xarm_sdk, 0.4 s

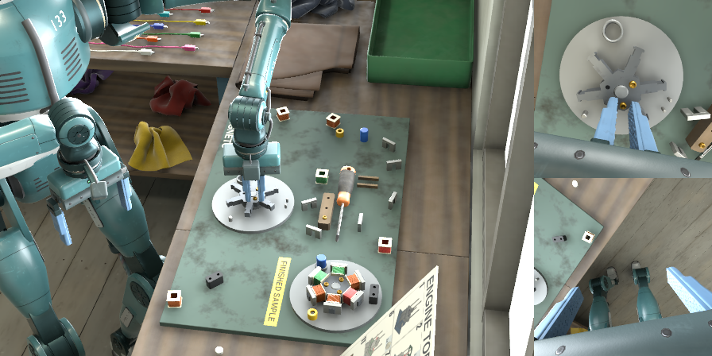R 408 -84 256, 0 0 -100, 0 -100 0, 110. L 377 278 57, 0 0 -100, 67 74 0, 16. Base. Camera 1441 -524 1301, -58 46 -67, 65 76 -5
right.set_servo_cartesian([408.1, -84.0, 256.3, 180.0, 0.0, 0.0])
right.set_gripper_position(850)
left.set_servo_cartesian([377.3, 278.5, 57.0, -180.0, 0.3, 138.0])
left.set_gripper_position(123)
base.move(0.0, 0.0, 0.0)

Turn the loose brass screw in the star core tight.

left.set_servo_cartesian([376.9, 279.2, 57.7, -180.0, 0.2, 167.0])
base.move(0.0, -0.1, 0.0)
